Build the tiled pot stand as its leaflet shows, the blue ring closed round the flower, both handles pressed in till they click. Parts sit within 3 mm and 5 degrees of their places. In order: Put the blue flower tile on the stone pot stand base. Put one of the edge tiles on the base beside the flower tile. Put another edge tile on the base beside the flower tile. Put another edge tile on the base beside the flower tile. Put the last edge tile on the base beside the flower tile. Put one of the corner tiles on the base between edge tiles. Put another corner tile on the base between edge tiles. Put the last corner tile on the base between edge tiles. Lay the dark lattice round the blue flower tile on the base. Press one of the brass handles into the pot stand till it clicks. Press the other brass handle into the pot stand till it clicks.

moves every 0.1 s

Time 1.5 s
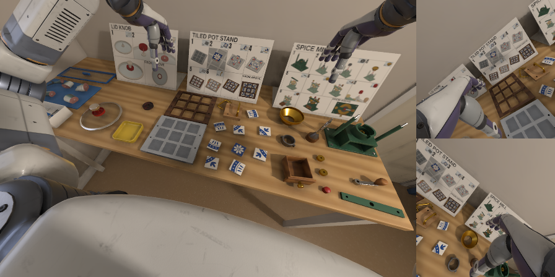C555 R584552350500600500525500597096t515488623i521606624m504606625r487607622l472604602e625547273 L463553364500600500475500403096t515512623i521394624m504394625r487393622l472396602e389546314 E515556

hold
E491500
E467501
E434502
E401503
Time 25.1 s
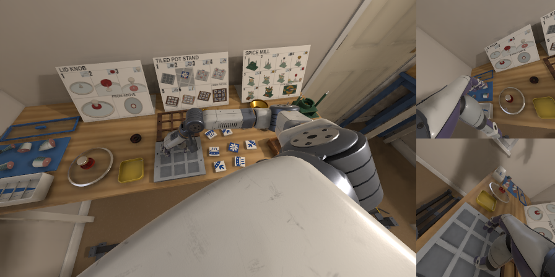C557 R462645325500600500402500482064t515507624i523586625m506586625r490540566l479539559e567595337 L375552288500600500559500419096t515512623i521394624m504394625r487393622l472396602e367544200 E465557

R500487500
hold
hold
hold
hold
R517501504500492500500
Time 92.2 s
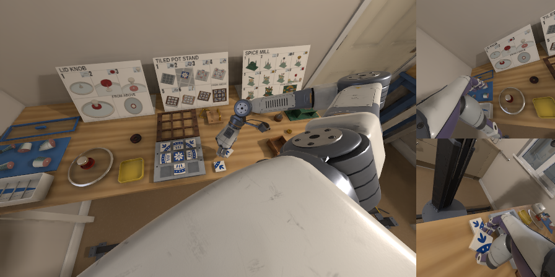C557 R521648330500600500435500424047t515516624i524578625m506578626r490542556l478542551e602562330 L375552288500600500559500419096t515512623i521394624m504394625r487393622l472396602e367545200 E465557

R448499478500468500500
R449500478499468500500
R449500478499468500500
R450503477500468500500
R452506478500469500500
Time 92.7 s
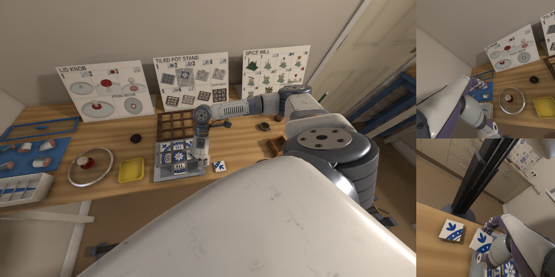C557 R492649317500600500495500400047t515516624i524578625m506578626r489543556l478542551e571581343 L375552288500600500559500419096t515512623i521394624m504394625r487393622l472396602e367545199 E465557

R459511481500474500500e437519510
R470512487500481500500
R485508494500490500500
hold
hold
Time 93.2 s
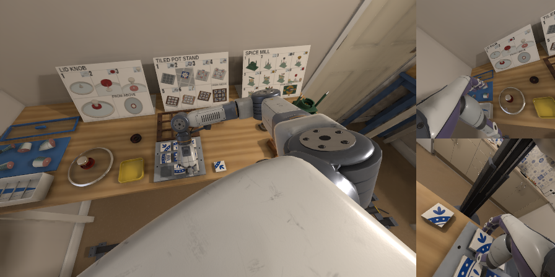C557 R481653312500600500518500402047t515516624i524578625m506578626r489543556l478542551e550588345 L375552288500600500559500419096t515512623i521394624m504394625r487393622l472396602e367544200 E465557

R501500499
hold
hold
hold
hold
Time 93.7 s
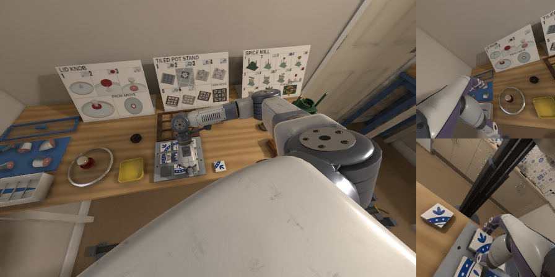C557 R481653312500600500518500402047t515516624i524578625m506578626r489543556l478542551e551588345 L375552288500600500559500419096t515512623i521394624m504394625r487393622l472396602e367545200 E465557

R500503501500501500500
R500507501
R500507501
R500505500
hold
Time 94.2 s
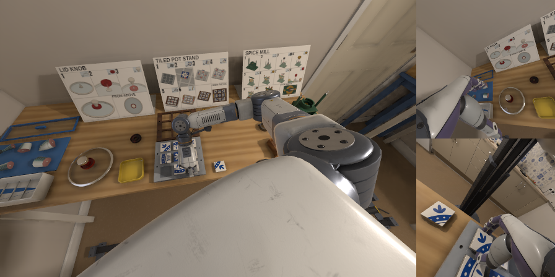C557 R481655312500600500517500401047t515516624i524578625m506578626r489543556l478542551e551589345 L375552288500600500559500419096t515512623i521394624m504394625r487393622l472396602e367545200 E465557

R500501500
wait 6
Rt500506500i500497500m500497500
R500500501t500499500i500499500m500499500
Rt500498500i500502500m500502500
hold
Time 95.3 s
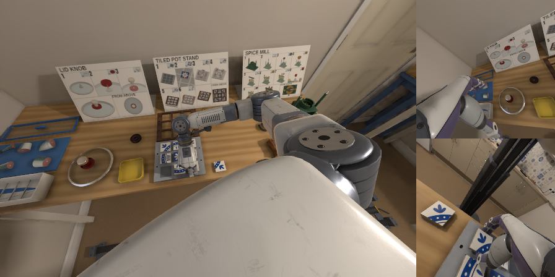C557 R481655312500600500517500401050t514514624i524579625m506579626r489543556l478542551e550589345 L375552288500600500559500419096t515512623i521394624m504394625r487393622l472396602e367545200 E465557

R500495500
R500485500
R507480501r500499502l500499501
R520481501r501496503l501497503
R534487502500499500500r500499505l500499504
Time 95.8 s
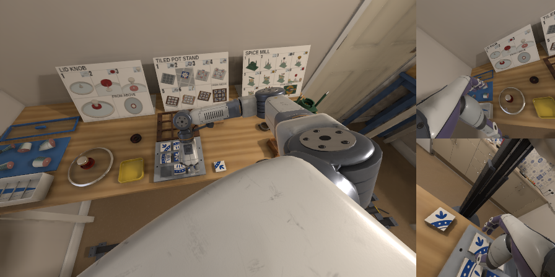C557 R485649312500600500517500401052t514514624i524580625m506580626r490542557l478541552e555585346 L375552288500600500559500419096t515512623i521394624m504394625r487393622l472396602e367544200 E465557

R545493503500498500500r500499504l501499503
R550500503500498500500r500501505l501500506
R551504503r500499505
R543509503500499500500r500499504
R531515502r500500502
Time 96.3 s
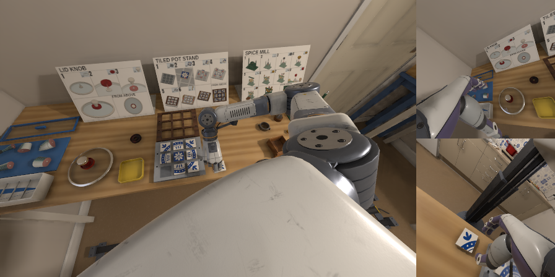C557 R509649315499600501520501402052t514514624i524580625m506580626r490540565l479539559e577578342 L375552288500600500559500419096t515512623i521394624m504394625r487393622l472396602e367545200 E465557

R518514501r500500501
R507507501500499499500
hold
R499500500
hold
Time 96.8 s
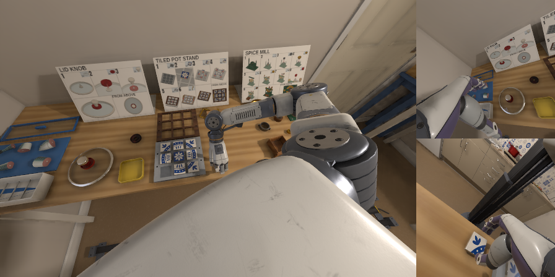C557 R514652315500600500521500402052t514514624i524580625m506580626r490540566l479540559e581578340 L375552288500600500559500419096t515512623i521394624m504394625r487393622l472396602e367545200 E465557

hold
R499510500t501494500i500506500m500506500e497501501
R499519500
R500520500
R500515499
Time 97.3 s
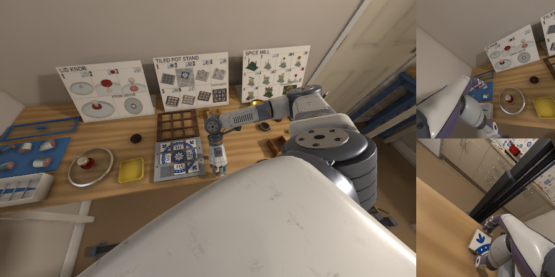C557 R514659315500600500521500402063t515508624i524586625m506586626r490540566l479540559e579580340 L375552288500600500559500419096t515512623i521394624m504394625r487393622l472396602e367545199 E465557

R500508500t500499500
hold
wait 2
Rt500507500i500494500m500494500
Rt500513500i500488500m500488500
Ri500488500m500488500
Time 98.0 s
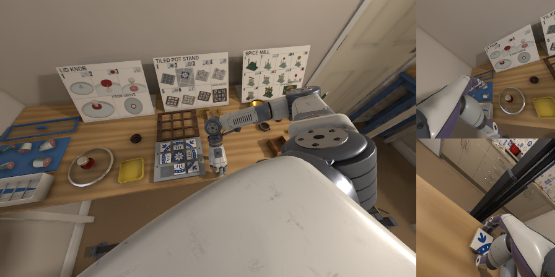C557 R513660315500600500521500402058t515510624i524583625m506584626r490540566l479540559e578581340 L375552288500600500559500419096t515512623i521394624m504394625r487393622l472396602e367545199 E465557

Rt500511500i500489500m500488500
Rt500502500i499500500m500499499
Rt501508499i499499499m500499498r500500498l500500499
Rt501513498i499497499m500497498r500500497l500500497
hold
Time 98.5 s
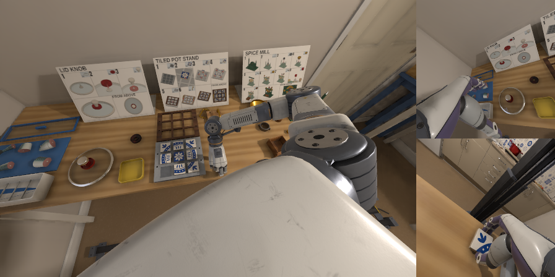C557 R513660315500600500521500402048t515516624i524578625m507579625r490540564l479540557e578581340 L375552288500600500559500419096t515512623i521394624m504394625r487393622l472396602e367545199 E465557

Rt501512498i499493499m500493499r500500497
Rr500500497l501501498
R500498499l501501498
R500490500r500500497l501501498
R498481500500501500500l500500498
R489475499499508500500t500512499r500501497l500500498
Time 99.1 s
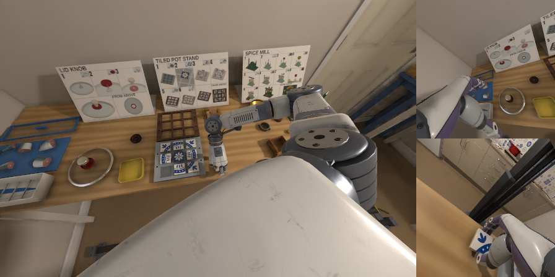C557 R513657315500600500520500402048t515515624i523578625m507578625r490540559l479541554e579580340 L375552288500600500559500419096t515512623i521394624m504394625r487393622l472396602e367545199 E465557

R477474498500516501500
R463480496500526500500l500501498
R454489495499532500500
R449496494499535500500i500494500r499501499e485509504
R448499494500537500500
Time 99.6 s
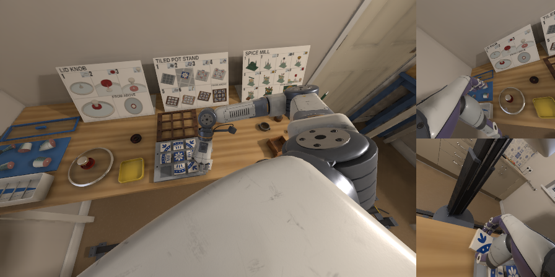C557 R494648312501600500474500403048t515515625i523578625m507578625r490541557l478541552e575581342 L375552288500600500559500419096t515512623i521394624m504394625r487393622l472396602e367545199 E465557

R448499494500538501500
R448499494500537501500m499494499r500501499
R448500494501536501500
R448501494501537501500
R449503493500536501500
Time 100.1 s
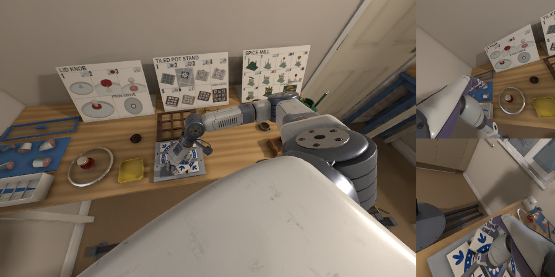C557 R467648309501600500419501441048t515515625i524578626m506578626r490542556l478542551e563589342 L375552288500600500559500419096t515512623i521394624m504394625r487393622l472396602e367545200 E465557

R450506494500535501500
R459511495501529501500
R471513496501521501500
R486509498501511501500
R495504500
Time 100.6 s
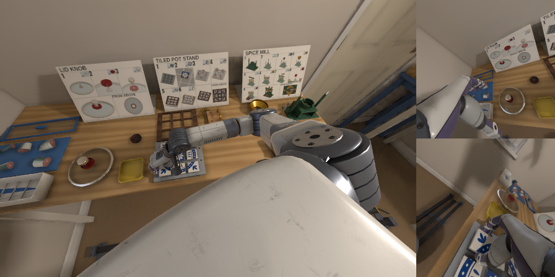C557 R449652306500600499402500482048t515515625i524578626m506578626r490542556l478542551e551602336 L375552288500600500559500419096t515512623i521394624m504394625r487393622l472396602e367545200 E465557

R500501501
hold
hold
hold
R501503500
R501507500
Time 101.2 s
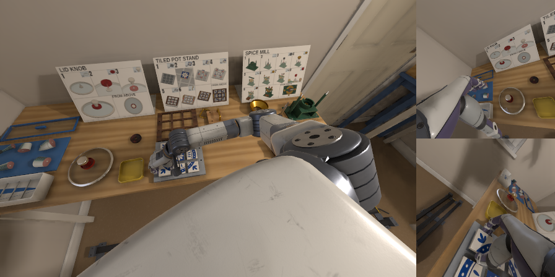C557 R448653306500600500402500482048t515515625i524578626m506578626r490542556l478542551e551602336 L375552288500600500559500419096t515512623i521394624m504394625r487393622l472396602e367545200 E465557

R501508500
R500505500
R500502500
hold
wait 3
R500500500t500506499i500497499m500497499
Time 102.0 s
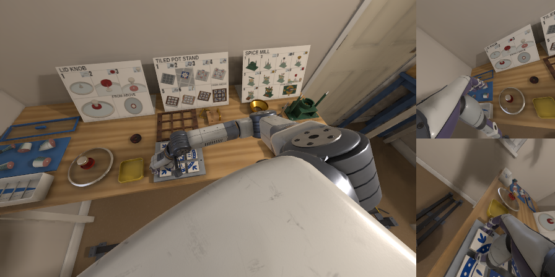C557 R449655306500600500402500482048t515515625i524578626m506578626r490542556l478542551e551603335 L375552288500600500559500419096t515512623i521394624m504394625r487393622l472396602e367545200 E465557

Rt500501500i500499500m500499500
Rt500498500i500502500m500502500
Rt500498500i500502500m500502500
R500495500
R500486500
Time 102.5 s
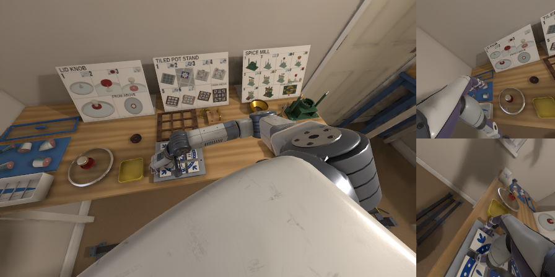C557 R449655306500600500402500482052t515513624i524580626m506580626r490542556l478542551e551603335 L375552288500600500559500419096t515512623i521394624m504394625r487393622l472396602e367545200 E465557

R501480508500505500500r500499502l500499502
R501482521500513500500t500501500r500497503l500499504
R502487534500520500500r500498506l500499503
R503493543500526500500r500499504l501498503
R503497549500529500500r500500503l501498503
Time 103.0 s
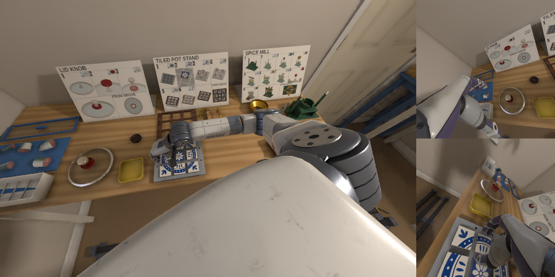C557 R449647317499600500400499504052t515513624i524580625m506580626r490540561l478540555e554601336 L375552288500600500559500419096t515512623i521394624m504394625r487393622l472396602e367545200 E465557

R503500550500530500500r500500502l501499503e504501498
R503500549500530500500r500500502
R503500549501530500500r500500502l500500502
R503500549501530500500r500500502
R503501549501530500500r500500502l500500502
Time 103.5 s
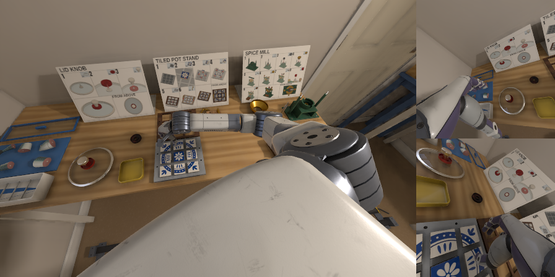C557 R450647343499600500417499556051t515514624i524580625m506580626r490540564l479539558e554603335 L375552288500600500559500419096t515512623i521394624m504394625r487393622l472396602e367545199 E465557

R502501550501530500500
R502500549501530500500
R502502550501530500500e478501502
R503507549500529500500
R502510542501525500500
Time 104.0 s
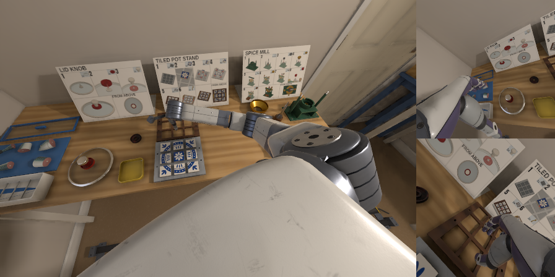C557 R452648372499600500464499593051t515514624i524580625m506580626r490540566l478539560e544604334 L375552288500600500559500419096t515512623i521394624m504394625r487393622l472396602e367545200 E465557

R501514530501519500500
R500511519501512500500
R500506508
hold
hold
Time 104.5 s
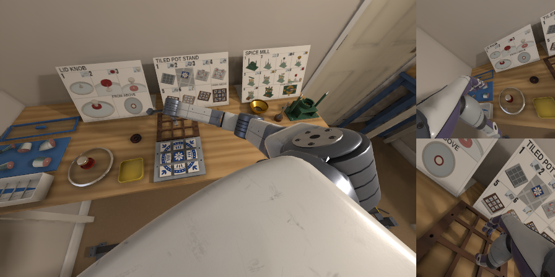C557 R452652381499600501482499598051t515514624i524580625m506580626r490540566l478539560e538605333 L375552288500600500559500419096t515512623i521394624m504394625r487393622l472396602e367545200 E465557

hold
R500500500
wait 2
R500508500t500488500i500512500m500512500
R499515500t500482500i500518500m500518500
R499517499
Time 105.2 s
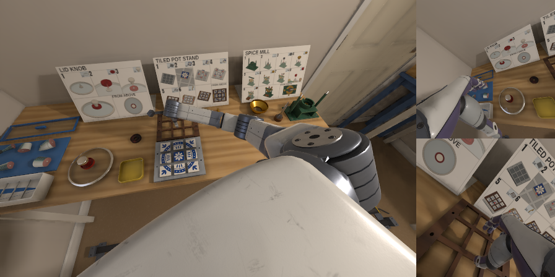C557 R452656381499600501482499598071t515504625i524590626m506590626r490540566l478539560e537606333 L375552288500600500559500419096t515512623i521394624m504394625r487393622l472396602e367545200 E465557

R499514500
R500511500500501499500
R501509500
R500505500500500500500
hold
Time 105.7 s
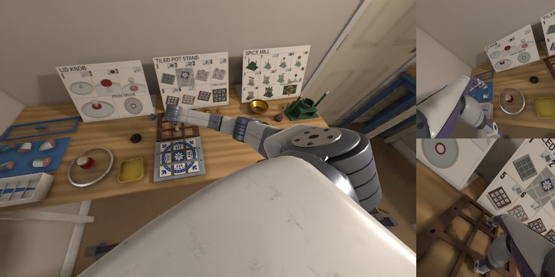C557 R452661381500600502483499598087t515495624i524598625m506598625r490540566l478539560e536607331 L375552288500600500559500419096t515512623i521394624m504394625r487393622l472396602e367545200 E465557

hold
hold
Rm501500500
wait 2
Rt500512500i500489500m500488500
hold
Rt500512500i500489500m500488500
Rt500501500i500501500m500497500
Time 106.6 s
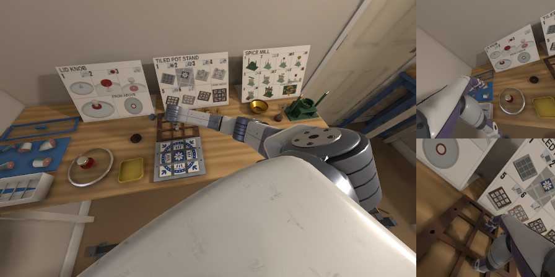C557 R452661381500600501482499598074t515500624i524589625m506589625r490540566l478539560e536607331 L375552288500600500559500419096t515512623i521394624m504394625r487393622l472396602e367545200 E465557

Rt501506501i499500500m500498500l500500499
Rt501511501i499497500m500497500r500500497l501500497
Rt501512501i499496500m500496500
Ri500495500m500495499r500500497l501501497
R500498500r500500497l501501497
R500493500
